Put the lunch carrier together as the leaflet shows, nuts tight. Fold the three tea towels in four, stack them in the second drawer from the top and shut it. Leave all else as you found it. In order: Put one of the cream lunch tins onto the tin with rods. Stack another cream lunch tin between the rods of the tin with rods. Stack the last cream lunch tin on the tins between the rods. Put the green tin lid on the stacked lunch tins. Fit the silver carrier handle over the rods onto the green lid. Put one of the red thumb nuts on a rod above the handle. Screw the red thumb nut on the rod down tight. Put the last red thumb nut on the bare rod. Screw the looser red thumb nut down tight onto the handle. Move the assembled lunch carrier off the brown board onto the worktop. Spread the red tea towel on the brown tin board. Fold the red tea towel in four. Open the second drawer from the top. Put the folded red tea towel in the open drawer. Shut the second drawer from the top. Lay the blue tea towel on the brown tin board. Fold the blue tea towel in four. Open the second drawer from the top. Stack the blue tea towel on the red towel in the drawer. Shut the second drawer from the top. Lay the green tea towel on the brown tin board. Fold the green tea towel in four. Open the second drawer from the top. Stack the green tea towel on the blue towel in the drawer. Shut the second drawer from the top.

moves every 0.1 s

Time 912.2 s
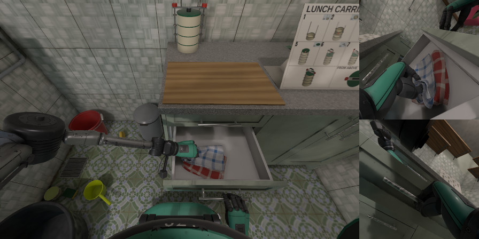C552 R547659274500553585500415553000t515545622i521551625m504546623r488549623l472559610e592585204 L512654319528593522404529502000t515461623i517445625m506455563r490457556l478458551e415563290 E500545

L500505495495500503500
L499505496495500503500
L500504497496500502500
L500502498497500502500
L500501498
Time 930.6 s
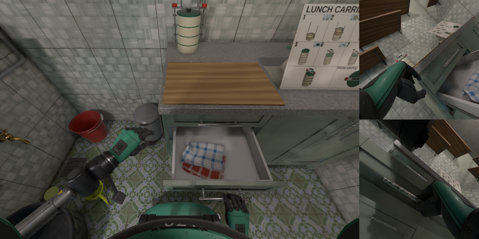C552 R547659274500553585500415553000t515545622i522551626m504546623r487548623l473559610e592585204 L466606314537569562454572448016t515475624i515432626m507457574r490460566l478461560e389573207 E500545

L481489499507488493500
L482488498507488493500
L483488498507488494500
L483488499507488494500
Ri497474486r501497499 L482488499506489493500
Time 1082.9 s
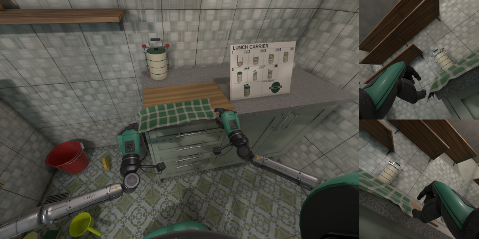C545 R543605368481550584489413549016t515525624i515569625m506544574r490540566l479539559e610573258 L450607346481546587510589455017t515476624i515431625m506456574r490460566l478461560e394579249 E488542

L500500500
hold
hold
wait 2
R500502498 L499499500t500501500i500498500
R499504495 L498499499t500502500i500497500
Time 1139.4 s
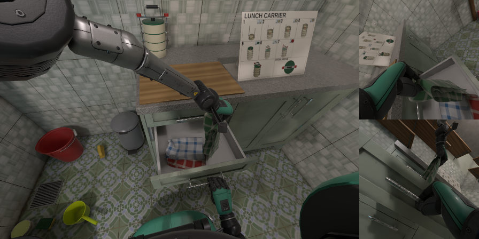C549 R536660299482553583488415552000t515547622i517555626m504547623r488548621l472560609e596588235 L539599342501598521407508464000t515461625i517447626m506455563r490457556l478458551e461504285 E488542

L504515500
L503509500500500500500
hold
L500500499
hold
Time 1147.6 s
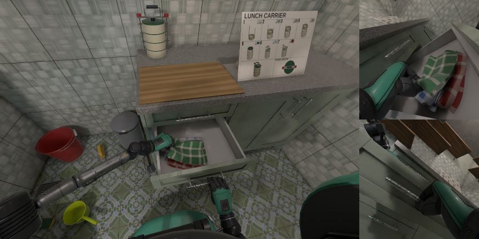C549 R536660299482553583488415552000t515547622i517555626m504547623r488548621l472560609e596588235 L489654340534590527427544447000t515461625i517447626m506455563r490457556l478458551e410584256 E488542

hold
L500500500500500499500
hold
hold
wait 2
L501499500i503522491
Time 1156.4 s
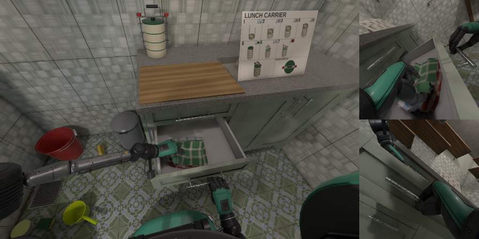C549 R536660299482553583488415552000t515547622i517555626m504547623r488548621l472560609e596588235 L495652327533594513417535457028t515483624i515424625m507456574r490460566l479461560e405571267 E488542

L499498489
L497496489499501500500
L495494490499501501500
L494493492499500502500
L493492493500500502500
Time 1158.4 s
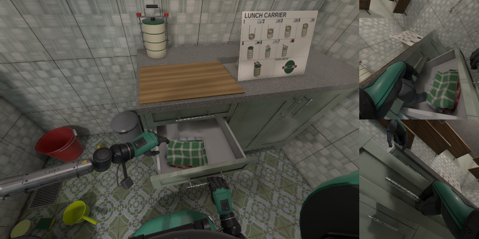C549 R536660299482553583488415552000t515547622i517555626m504547623r488548621l472560609e596588235 L479621322539585535433552448028t515483624i515423625m507456574r490460566l479461560e382558248 E488542

hold
hold
hold
R500498502 L498498499500499499500
R499498505 L496496497501497499500
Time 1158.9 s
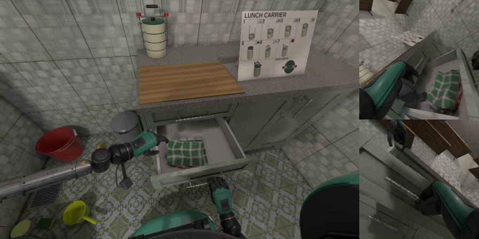C549 R536660299482553583488415552000t515547622i517555626m504547623r488547621l473559609e596588235 L478620322539584536434553447028t515483624i515423625m507456574r490460566l479461560e382559247 E488542

R498498512 L492493495502494498500
R496498520l500498499 L488490494502491497500e492497483
R495498527 L484488491502488497500e491495479
R494498530 L483485491503487497500e491496476
R494498531 L482486490503486496500e492497475
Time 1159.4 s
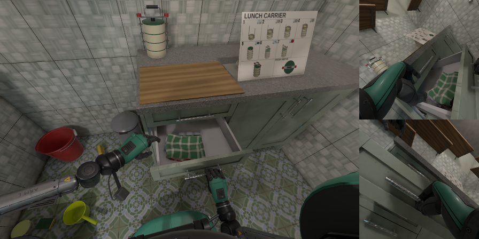C549 R534660311482553583488415552000t515547622i517555626m504547623r488546621l472558609e594590239 L471614318535581547448559438028t515483624i515423625m507456574r490460566l479461560e378558237 E488542

R494498531 L482486490504486496500
R494497530 L483486490504486496500
R494497530 L483487491503486496500
R494498530 L482487491504486497500
R494498531 L482488490504486497500t500501500i500499500
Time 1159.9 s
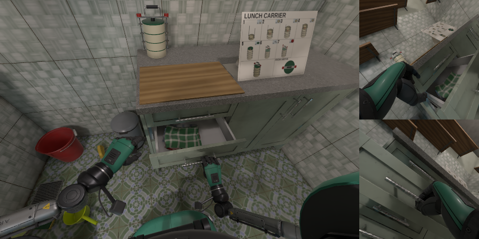C549 R531660324482553583489415552000t515547622i517555626m504547623r488546621l472558609e590592245 L462607314528575560467566432028t515483624i515423625m507456574r490460566l479461560e374555226 E488542

R494497530 L482488490504486498500
R494497530 L481488490505486498500t500502500
R494497530 L480489489506486499500i500499500
R494497530 L480489489505486499500i500499500
R494497530 L481490490505486499500
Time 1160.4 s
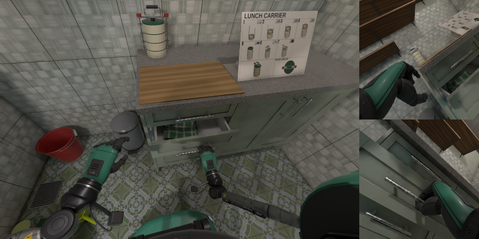C549 R528660341482553583488415552000t515547622i517555626m504547622r488546621l472558609e585595252 L450600308511568573489574433030t515485624i515422625m507456574r490460566l479461560e373552219 E488542

R494497530 L482490490505486499500t500501500i500499500
R494497530 L483491491505488499500
R494497530 L486493492504490500500
R494497530 L490495494503492500500
R495497528 L494497497502495500500
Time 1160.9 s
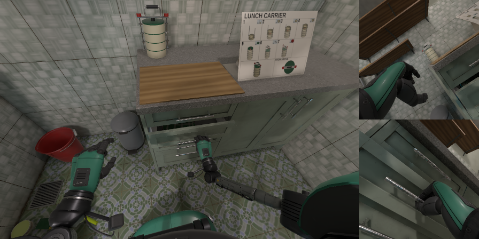C549 R525660357482553583489415552000t515547622i517555626m504547622r488546621l472558609e578596261 L442596304498562579502579438031t515485624i515421625m507456574r490460566l479461560e373552216 E488542

R496497523 L497499499
R497497517
R497497512
R498497509
R499497507
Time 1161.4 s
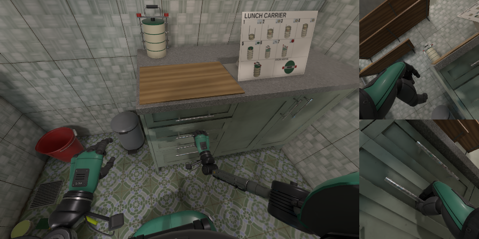C549 R523660364482553583489415552000t515547622i517555626m504547622r488546621l472558609e572596267 L442596303497561579502579439031t515485624i515421625m507456574r490460566l479461560e373552216 E488542

R499497505
R499497503
hold
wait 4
L500499498
L500499497
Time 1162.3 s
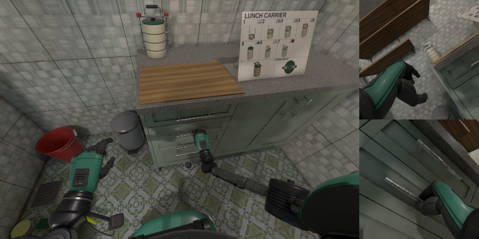C549 R523660366482553583489415552000t515547622i517555626m504547622r488546621l472559609e571596268 L442596303497561579502579439031t515485624i515421625m507456574r490460566l479461560e373552216 E488542

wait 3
R500497499
R500497500
R500497501
hold
R500497501
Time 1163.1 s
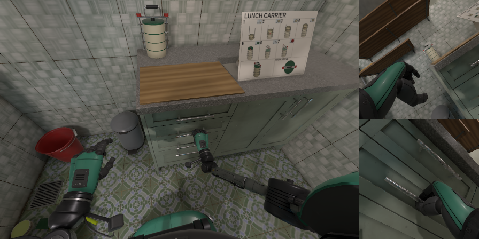C549 R523660367482553583489415552000t515547622i517555626m504547622r488546621l472559609e570596269 L442596303497561579502579439031t515485624i515421625m507456574r490460566l479461560e373552216 E488542

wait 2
R500497499t504526486
R500497498t503519491i503485494m500499500r500501500l500499500
Rt501500499i503497498m500509502r499509501l499503500
Rt500484502i502508500m500515503r498519503l500505500
Rt500482502i501510500m500514502r500516501l500506500
Rt500483501m500511501r500510500l501506500
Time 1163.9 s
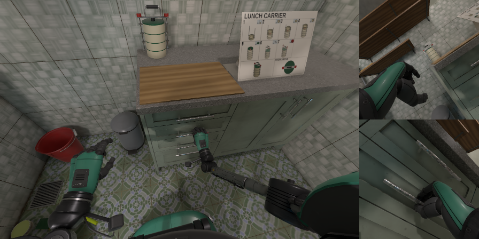C549 R523659367482552583489415551009t515535624i520560625m504559625r487562623l472563609e571596269 L442596303497561579502579439031t515485624i515421625m507456574r490460566l479461560e373552216 E488542

Rt500492500r501503499
Rt500499500
hold
Rt500499500i500503500m500503500r500503500l500503500 L500499500
Rt500498500
hold
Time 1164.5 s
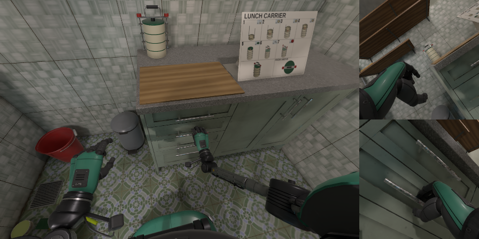C549 R523660367482553583489415552023t515527624i521566625m504566625r487567622l473569609e571596268 L442596303497561579502579439031t515485624i515421625m507456574r490460566l479461560e373552216 E488542

hold
Rt500497500i500503500m500503500r500503500l499503500
Ri500503500m500504500r500504500
Rt500497500l500503500
hold
Rt500498500i500502500m500501500r500501500l500502500
hold
Ri500501500
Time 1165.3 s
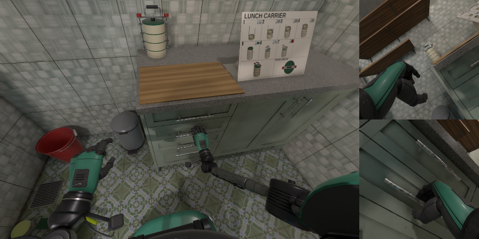C549 R523660367482553583489415552033t515523624i521571626m504571625r487572622l472574609e571596268 L442596303497561579502579439031t515485624i515421625m507456574r490460566l479461560e373552216 E488542

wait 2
R501499499
R501498497t500499500i500501500m500501500r500501500
R501497495
R501495492t500498500m500502500r500502500l500502500
R502494490i500501500
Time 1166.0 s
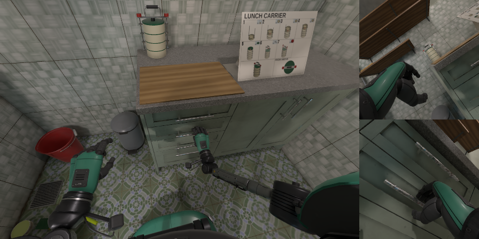C549 R523659365482553583489415552035t515522624i521572626m504572625r487573622l472574609e574596266 L442596303497561579502579439031t515485624i515421625m507456574r490460566l479461560e373552216 E488542

R503493489i500501500
R503493489m500501500
R503492489t501499500i500501500r500501500l500501500e511500488
R503492489
R505492489t500497500i500502500m500502500r500502500l500502500
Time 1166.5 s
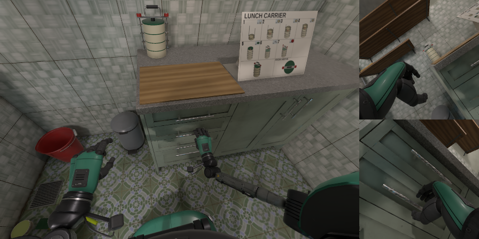C549 R525655359482553583489415552038t515520624i521573626m504574625r487574622l473576609e581595261 L442596303497561579502579439031t515485624i515421625m507456574r490460566l479461560e373552216 E488542

R508488488500500500500
R510484485499500500500t500497500i500503500m500503500r500503500l500503500
R512480482498500500500
R514478480498500500500t500498500i500503500m500503500r500503500l500502500
R515477480t500498500l500502500
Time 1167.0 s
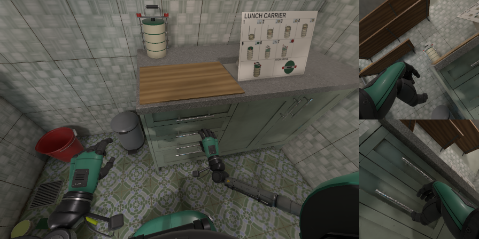C549 R530646350482556581488417554045t515517624i521577626m504577625r487578622l473580609e593590253 L442595303497561579502579439031t515485624i515421625m507456574r490460566l479461560e373552216 E488542

R515477480499500499500t500497500i500502500m500502500r500502500l500502500
R515477480498500499500i500502500m500502500r500502500l500502500
R515477480498500500500t500497500i500502500m500502500r500502500l500502500
R514477480498500500500t500497500i500503500m500503500r500503500l500503500
R515477480
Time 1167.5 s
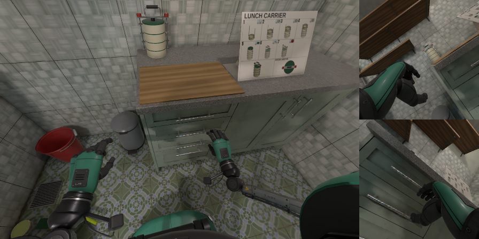C549 R538633339483559579488419557052t515513624i521580626m504580625r487581622l473583609e607577247 L442595303497561579502579439031t515485624i515421625m507456574r490460566l479461560e373552216 E488542

R515477480498500500500t500497500i500503500m500503500r500503500l500502500
R515478480498500500500l500502500
R513480482t500498500i500502500m500502500r500502500
R511483485499500499500t500498500i500502500r500502500l500502500
R508488490m500501500
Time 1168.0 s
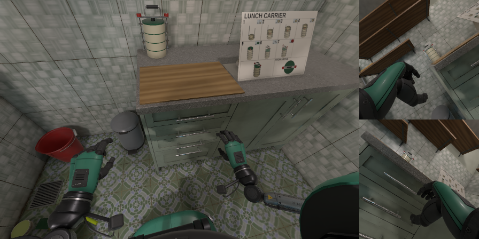C549 R546622329483561577487421560058t515510624i521583626m504584625r487584622l473586609e618561247 L442595303497561579502579439031t515485624i515421625m507456574r490460566l479461560e373552216 E488542

R505492494
R502497497
hold
hold
hold
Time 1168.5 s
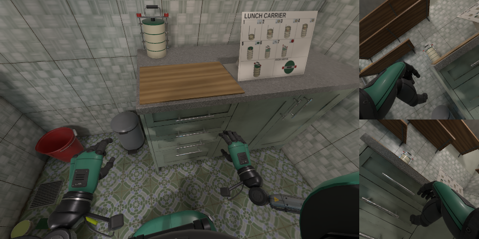C549 R547620327483561577487421560060t515509624i521584626m504584625r487585622l473587609e619558248 L442595303497561579502579439031t515485624i515421625m507456574r490460566l479461560e373552216 E488542

hold
hold
hold
hold
hold
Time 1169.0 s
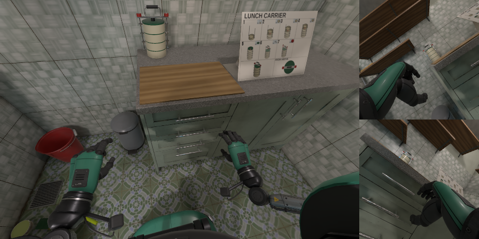C549 R547620327483561577487421560060t515509624i521584626m504584625r487585622l473587609e619558248 L442595303497561579502579439031t515485624i515421625m507456574r490460566l479461560e373552216 E488542

done
